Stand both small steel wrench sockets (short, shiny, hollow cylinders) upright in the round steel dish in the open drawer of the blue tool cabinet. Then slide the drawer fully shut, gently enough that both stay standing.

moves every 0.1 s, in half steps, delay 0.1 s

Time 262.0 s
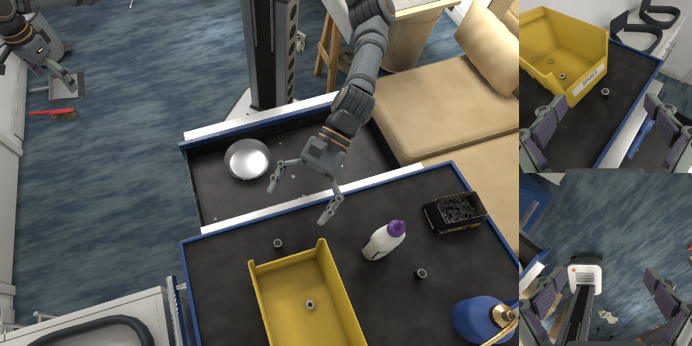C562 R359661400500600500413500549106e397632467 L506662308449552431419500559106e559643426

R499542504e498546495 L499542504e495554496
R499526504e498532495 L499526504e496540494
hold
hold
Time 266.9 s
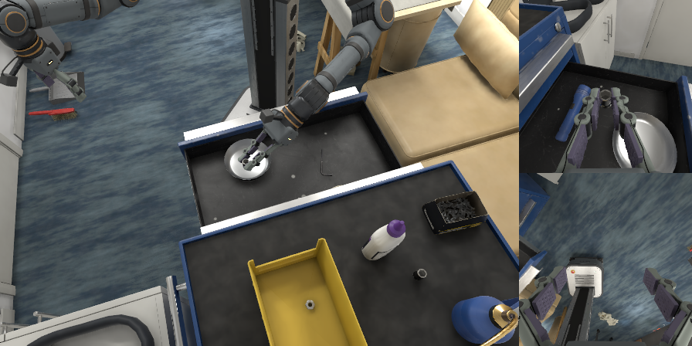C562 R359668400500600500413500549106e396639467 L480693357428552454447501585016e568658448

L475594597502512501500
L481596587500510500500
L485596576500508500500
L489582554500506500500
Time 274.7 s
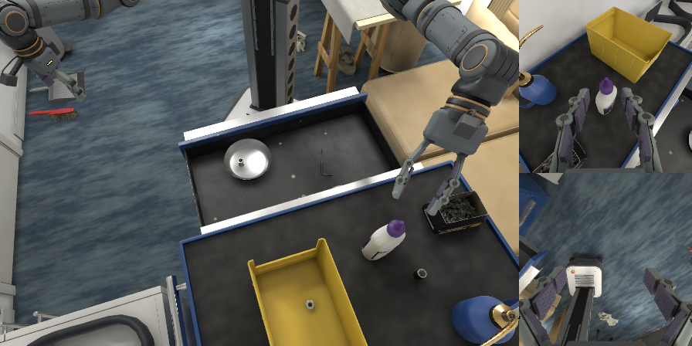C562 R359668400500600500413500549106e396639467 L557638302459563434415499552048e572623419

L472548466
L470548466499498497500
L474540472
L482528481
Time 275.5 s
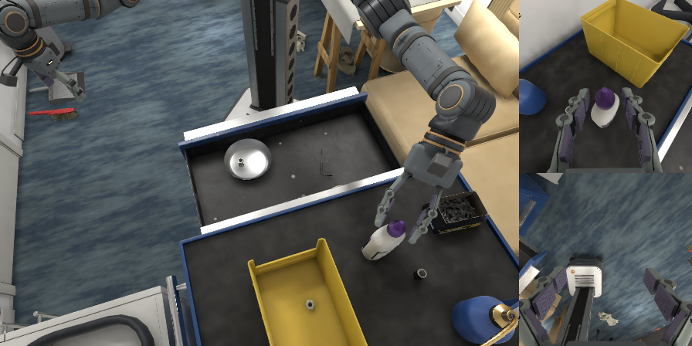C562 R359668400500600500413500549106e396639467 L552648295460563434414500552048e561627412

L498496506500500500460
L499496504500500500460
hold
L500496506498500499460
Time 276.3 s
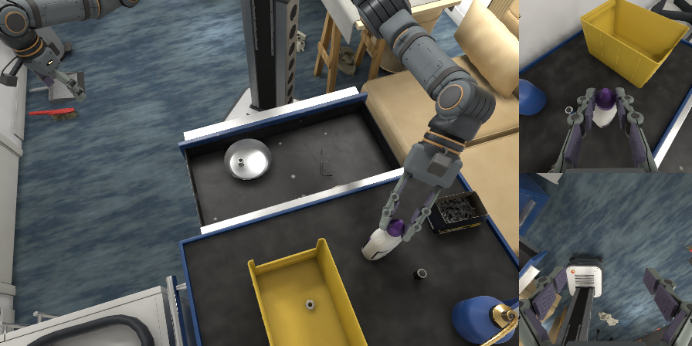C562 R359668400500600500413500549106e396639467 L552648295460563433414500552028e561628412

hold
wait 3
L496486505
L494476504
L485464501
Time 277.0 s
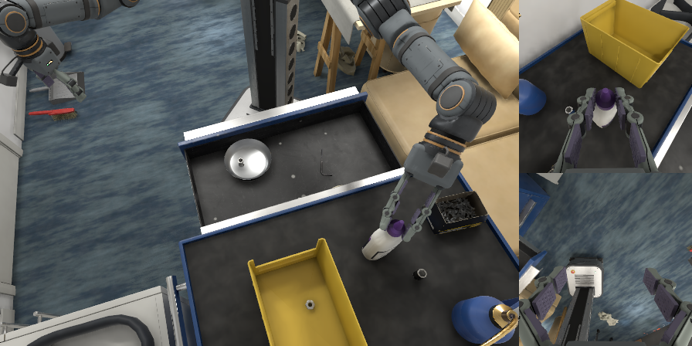C562 R359668400500600500413500549106e396639467 L552648295460563434414500552028e561627412

L475462497
L467472497
L462490495
L468510495
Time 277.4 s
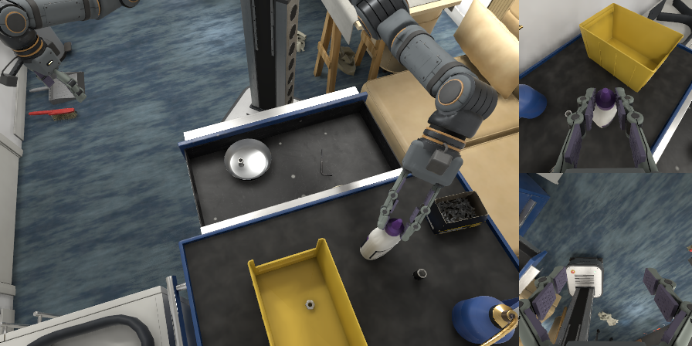C562 R359668400500600500413500549106e396639467 L548643293460563434414500552028e558626410

L476524496
L485526499
L492520504
hold
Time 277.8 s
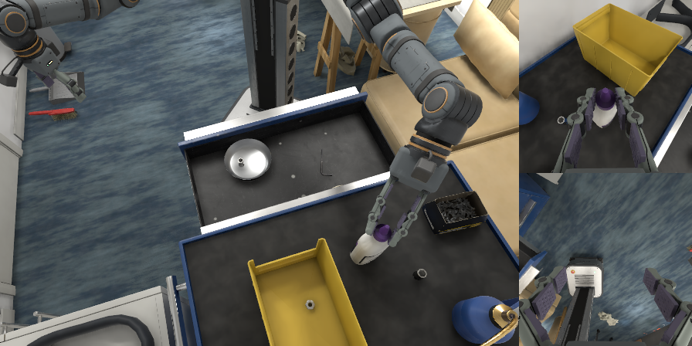C562 R359668399500600500413500549106e396639467 L544648292460563434414500552028e556628409

hold
L500500506
hold
hold
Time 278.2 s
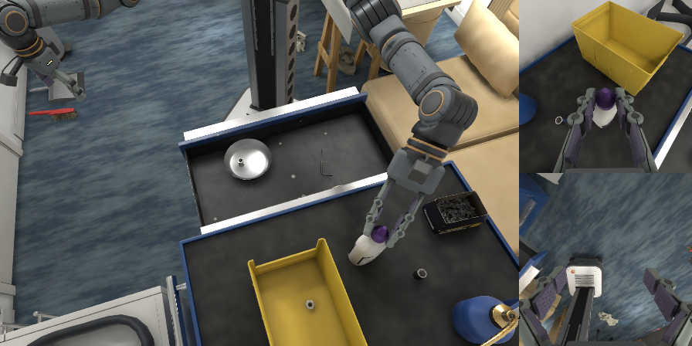C562 R359668400500600500413500549106e396639467 L544648292460563433414500552028e556628410

L499496504500500500500
hold
hold
hold
hold
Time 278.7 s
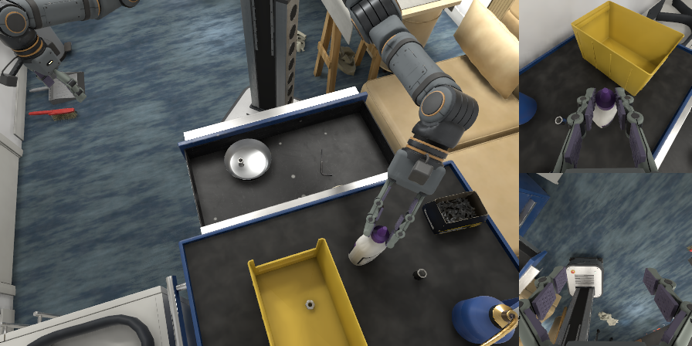C562 R359668400500600500413500549106e396639467 L544648292460563433414500552028e556628409

hold
hold
hold
L498496506500500500519
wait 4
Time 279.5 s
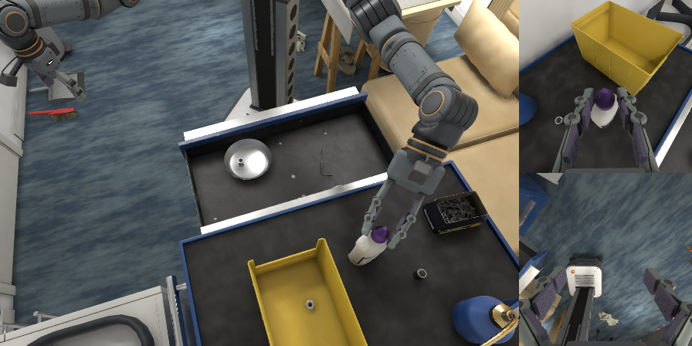C562 R359668400500600500413500549106e396639467 L544648292460563434414500552046e556628410

hold
hold
L507492511498496499500
L516484521497492501500
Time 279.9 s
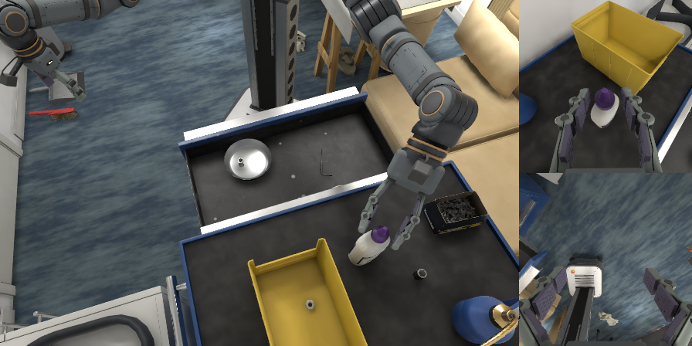C562 R359668400500600500413500549106e396639467 L544648292460563434414500552048e556628410

L537476528495486502500
L558470534492478504497
L579480522490470503500
L595502502490466505492
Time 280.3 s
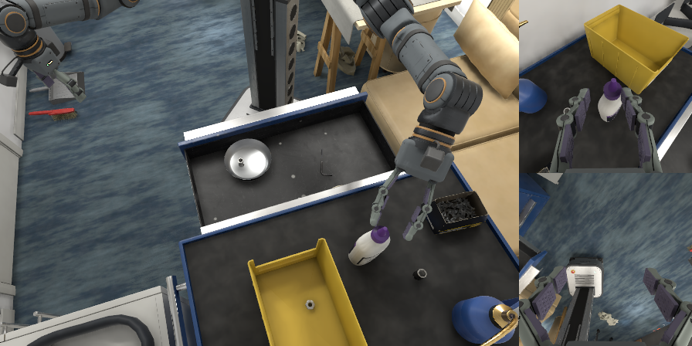C562 R359668400500600500413500549106e396639467 L550645295466561428410501544046e564629415

L595534479490462505500
L586564457488460504500
L562586446486458503500
L538596441484458503500
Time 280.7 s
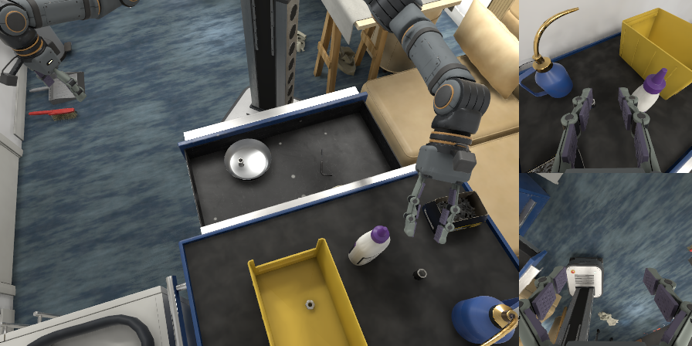C562 R359668400500600500413500549106e396639467 L567653290482554418402500521040e567631418

L518588449487464502500
L508568460490472498500
L503542475
L500522489496490499500
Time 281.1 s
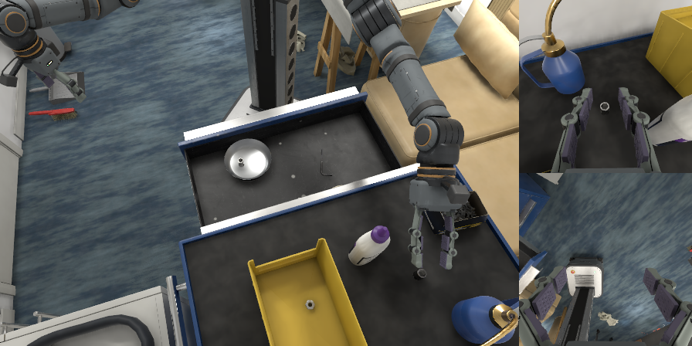C562 R359668399500600500413500549106e396639467 L570665282496549413400500504040e557634412

hold
L497500503
hold
hold
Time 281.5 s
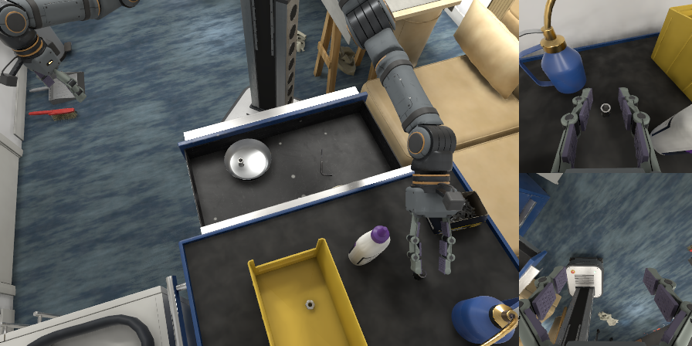C562 R359668400500600500413500549106e396639467 L570666281498548413400500502040e555634412

hold
hold
hold
L498494506
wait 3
L499504504
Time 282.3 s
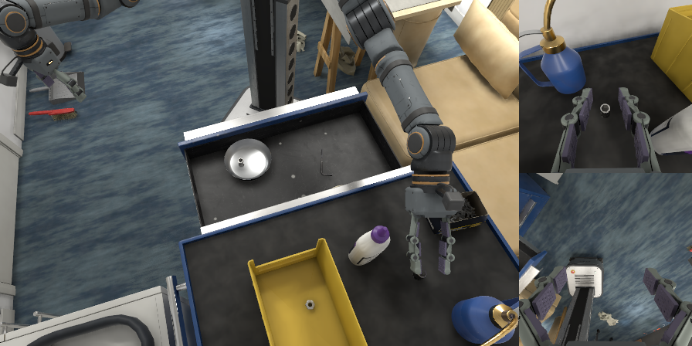C562 R359668400500600500413500549106e396639467 L570666281498549413400500502040e555634411

L501514504500498500500
L498528506500496500500
L498538506500492500500
L498546506500490500500
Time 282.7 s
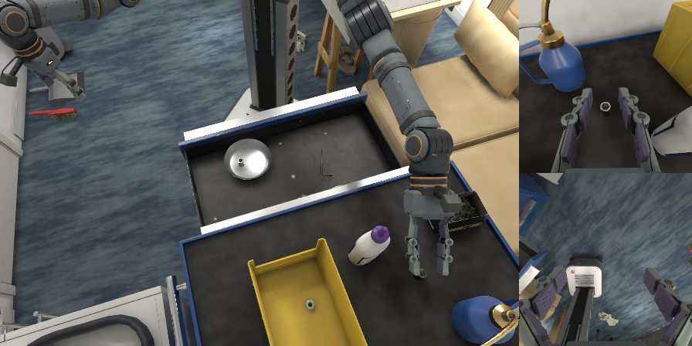C562 R359668400500600500413500549106e396639467 L570670281500549413400500500040e553635411

L498546506498490499500
L500538506
L500528506500494500500
L498514506
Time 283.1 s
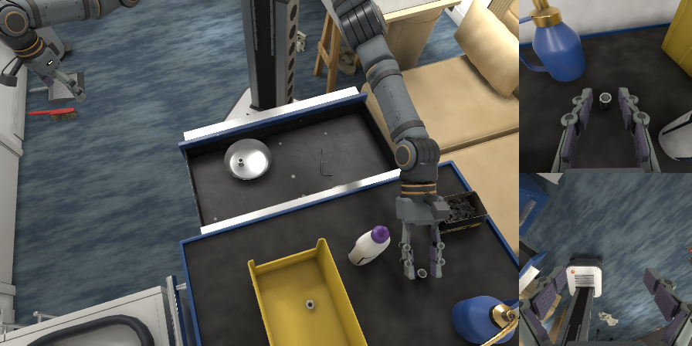C562 R359668400500600500413500549106e396639467 L570678281503548412400500496040e550636410

L498504506
hold
L498496506501500498460
hold
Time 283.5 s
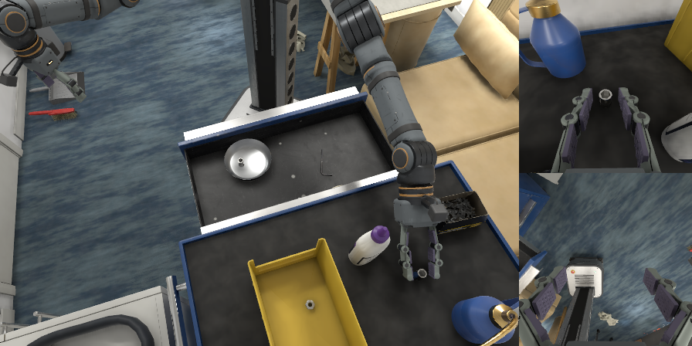C562 R359668400500600500413500549106e396639467 L570679281504549413400500495040e549635409

hold
hold
hold
hold
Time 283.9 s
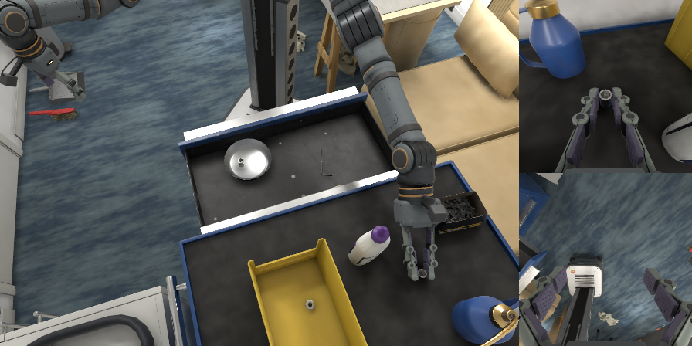C562 R359668400500600500413500549106e396639467 L570679281504549413400501495018e549635409

hold
hold
L498476506497504501500
L498454506497510501500
L499420508500518500500
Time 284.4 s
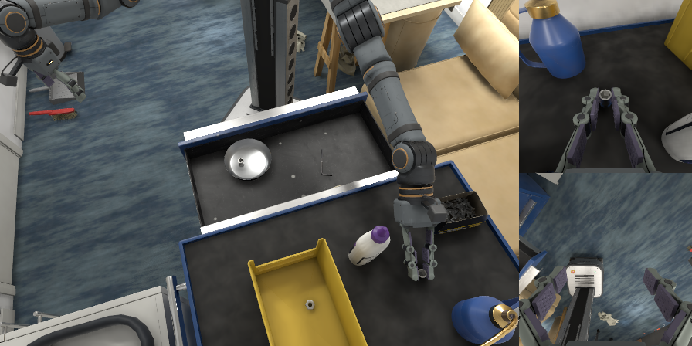C562 R359668400500600500413500549106e396639467 L570678281504548413400500496018e550635410

L497394514500528500500
L493376525500536500500
L488374538500544500500
L482392551500548500500
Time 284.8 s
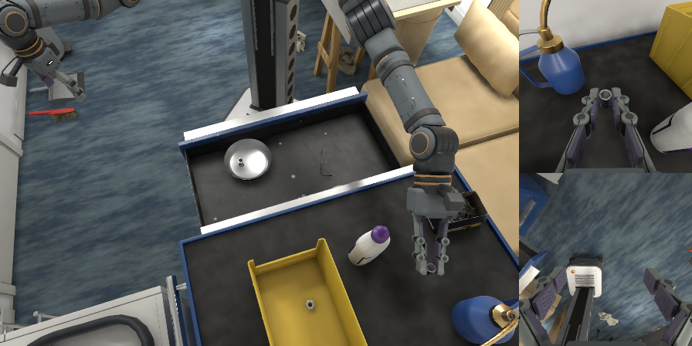C562 R359668400500600500413500549106e396639467 L570664282493549413400500508018e556633411

L474414561500552500500
L465444568499552502500
L456466574499552502500
L448488579499552502500
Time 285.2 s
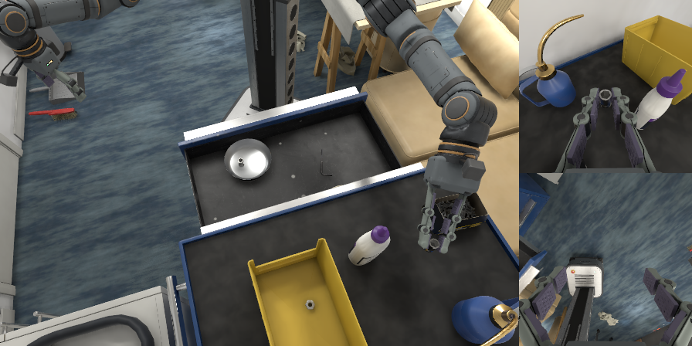C562 R359668400500600500413500549106e396639467 L566649291468549419407500537018e569628418

L442506583500552500500
L437522586500552500500
L430534587500552500500
L422544591499552502500
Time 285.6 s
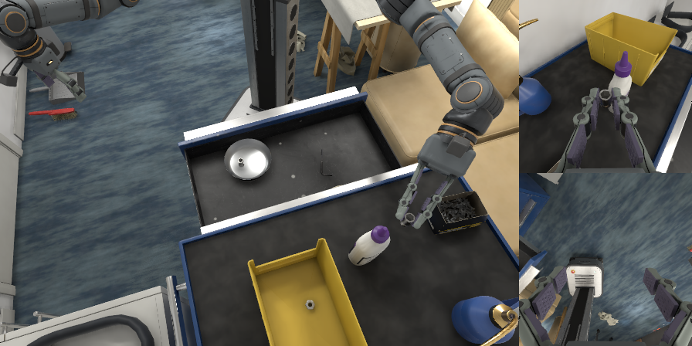C562 R359668400500600500413500549106e396639467 L556651303447549431421501561018e576627424

L417552593499552502500
L412560596499552502500
L410566597500550500500
L406570596500546500500
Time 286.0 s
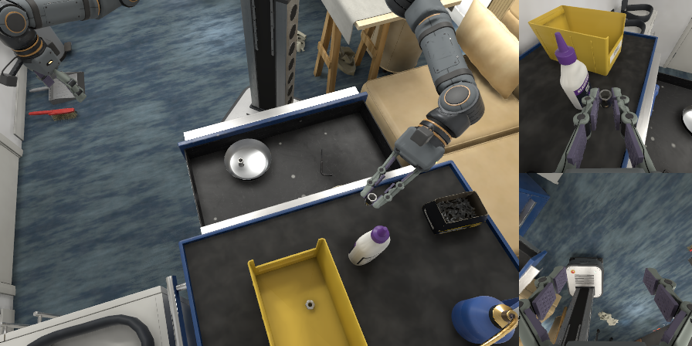C562 R359668400500600500413500549106e396639467 L543660317429549448441501581018e579628428

L406572596500542500500
L406572596502538501500
L407572594502534501500
L407572594500530500500
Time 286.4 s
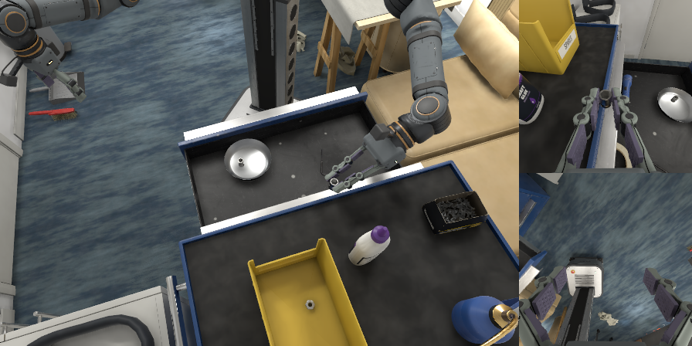C562 R359668400500600500413500549106e396639467 L528672331420549466461500592018e580632432

L407572592500528500500
L409572593500524500500
L411572593500518500500
L413572594500512500500
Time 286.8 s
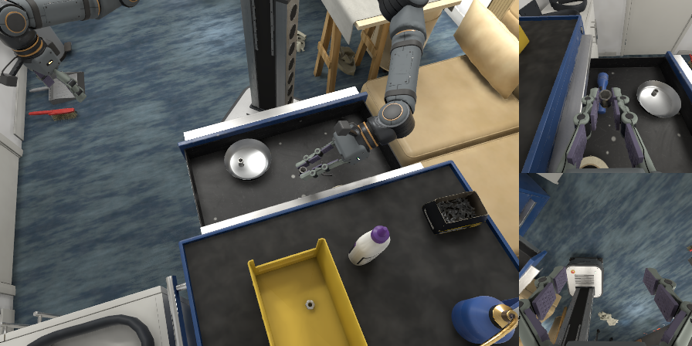C562 R359668400500600500413500549106e396639467 L515682343416549477474500597018e579638435

L415572595500508500500
L418572596500502500500
L420572599500496500500
L423574600500488500500
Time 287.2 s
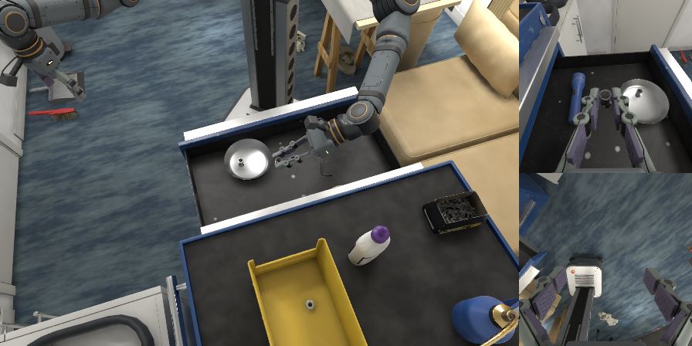C562 R359668400500600500413500549106e396639467 L499696360415549481479500598018e578647444

L426574599500482500500
L435576591500476500500
L443576581500472500500
L456568558500476500500
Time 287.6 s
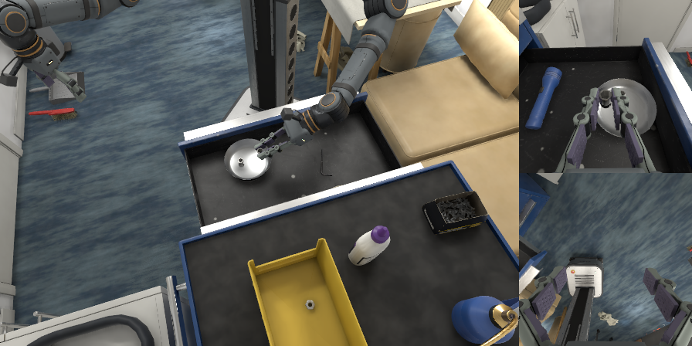C562 R359668400500600500413500549106e396639467 L487709375417549473469500595018e574657459

L468554535500482500500
L483534517
hold
hold
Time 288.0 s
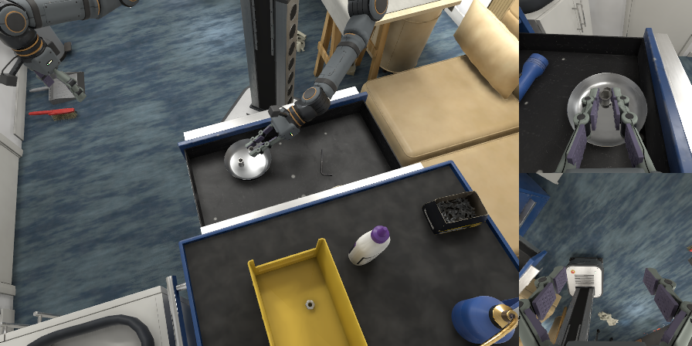C562 R359668400500600500413500549106e396639467 L482717381420549465460501592018e568663466

hold
hold
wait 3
L501498498
hold
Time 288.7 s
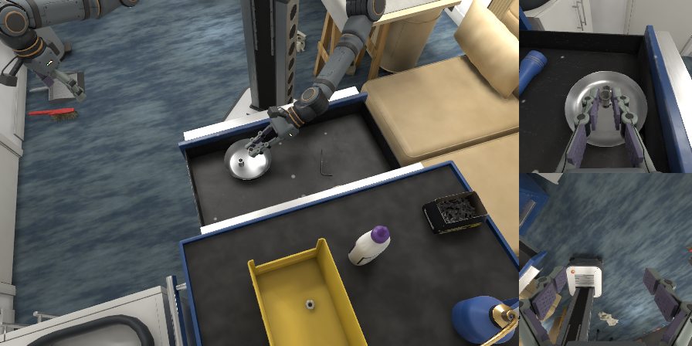C562 R359668400500600500413500549106e396639467 L482718381420549464459500591018e568664467

hold
L502498501
hold
hold
hold
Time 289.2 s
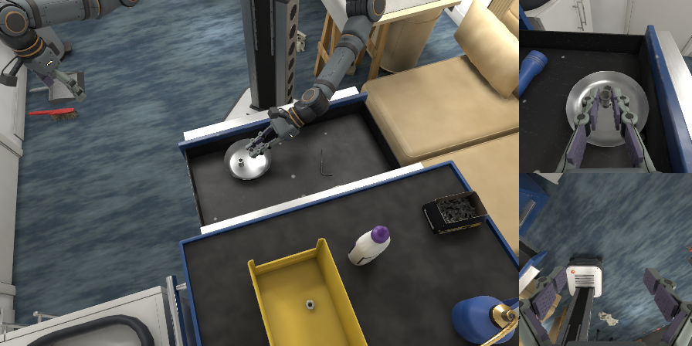C562 R359668400500600500413500549106e396639467 L482718380420549464459500591018e568664467

L497512503
L495526502
L495542502
L497548503
L499544502
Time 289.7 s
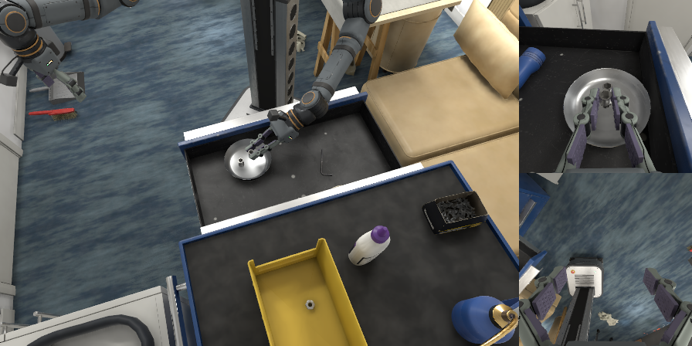C562 R359668400500600500413500549106e396639467 L482723380420549464459500591018e563667468

L499532502
L501518503500500500500
hold
L501500503
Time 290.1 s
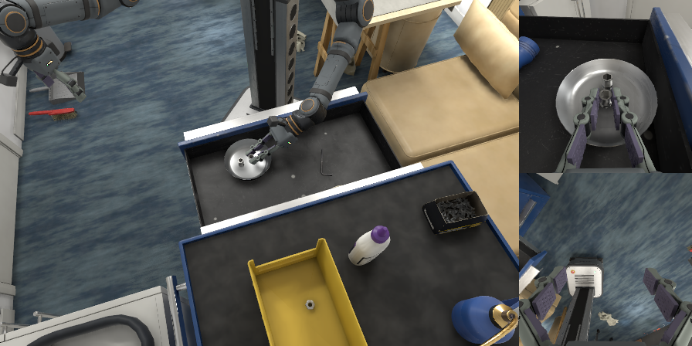C562 R359668400500600500413500549106e396639467 L481728380420548464459500591018e561669468

hold
hold
L499500502500500500520
hold
hold
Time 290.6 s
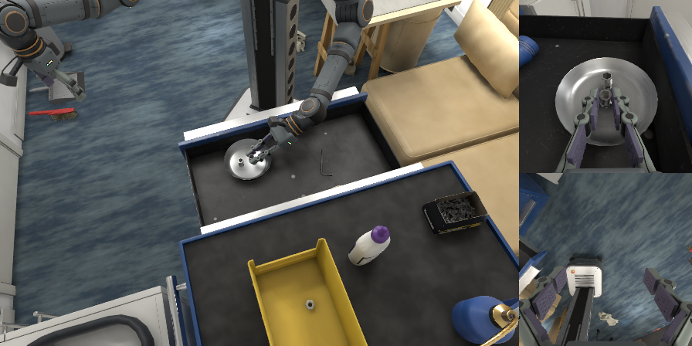C562 R359668400500600500413500549106e396639467 L482728380420548464459500591019e561669468

hold
hold
L501496503
L497488501
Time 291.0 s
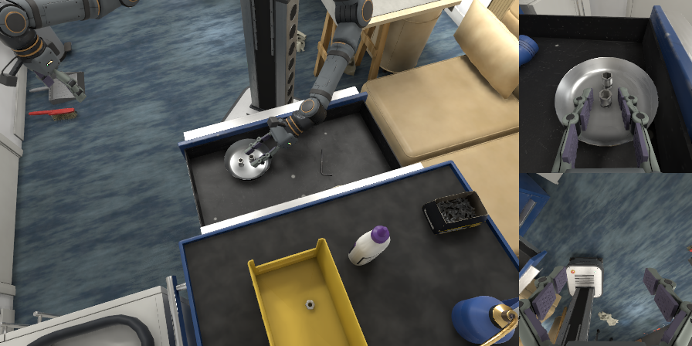C562 R359668400500600500413500549106e396639467 L481729380420548464459500591038e560669468

L492470499
L481444500
L468414506501500498500
L456398522501500498476
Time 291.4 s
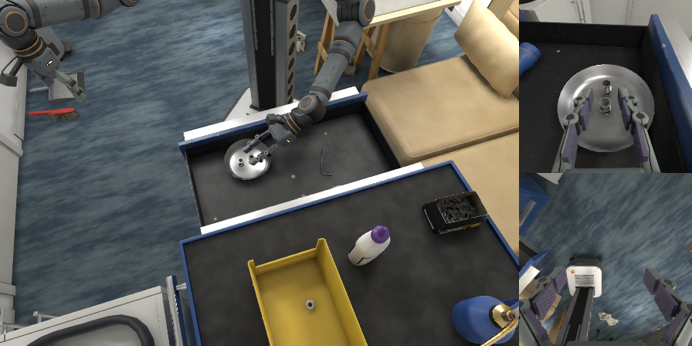C562 R359668400500600500413500549106e396639467 L479722380420549465459500591038e563667468

L449396547501500498500
L450416580501500498462
L456442610501498496500
L468470631501494496500
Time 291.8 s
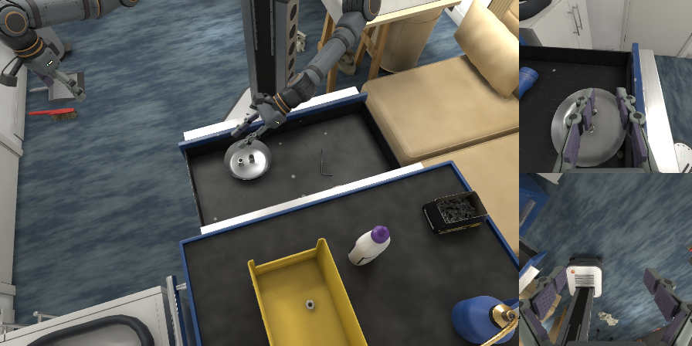C562 R359668400500600500413500549106e396639467 L471708391421551465459500591021e566666474

L479490639501490496500
L493514631502484494500
L500536611503478492500
L505552580503476491500
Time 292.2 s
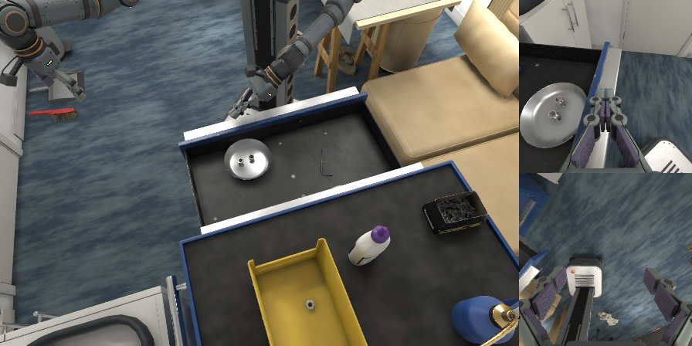C562 R359668400500600500413500549106e396638467 L469707409425553460453501588000e561665493

L504558548503478491500
L504548525503484492500
L503530510
hold
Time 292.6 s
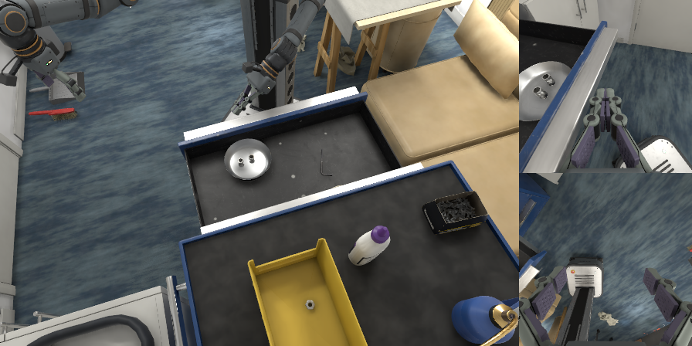C562 R359668400500600500413500549106e396638467 L469716417433557452443503582000e544662514

hold
hold
hold
L503500492
L507500481
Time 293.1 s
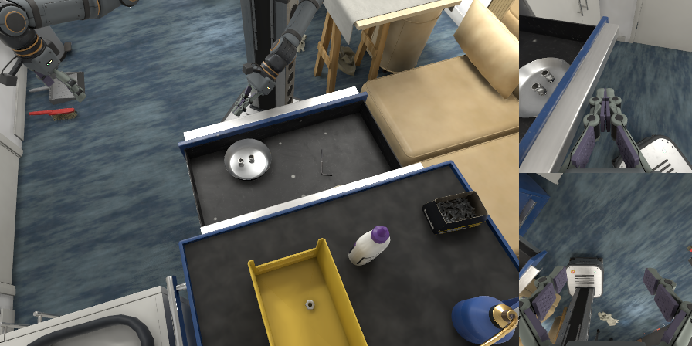C562 R359668400500600500413500549106e396638467 L469717417434557452442503582000e544662514

L509500469500498500500
L512500460
L517498447500494500500
L521498429498492499500
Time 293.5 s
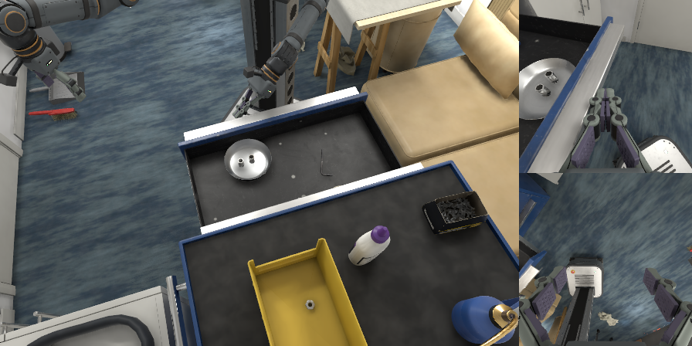C562 R359668400500600500413500549106e396638467 L471717413434557452442502582000e549665507

L526498410498490499500
L531498396498488499500
L532498388498486499500
L533500386498486499500
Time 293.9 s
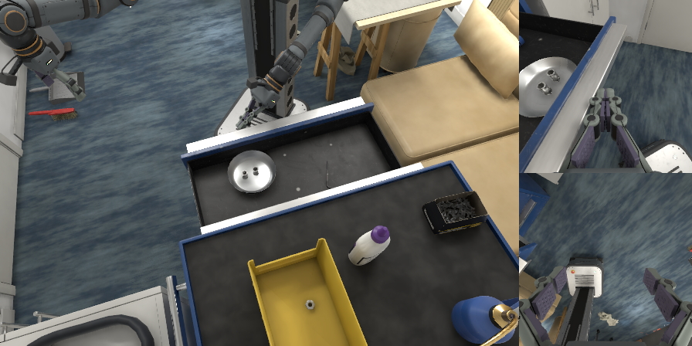C562 R359668400500600500413500549106e396638467 L474717399437557448438503579000e556668492

L534500387498486499500
L535500387498486499500
L535498385498486499500
L535498385498486499500
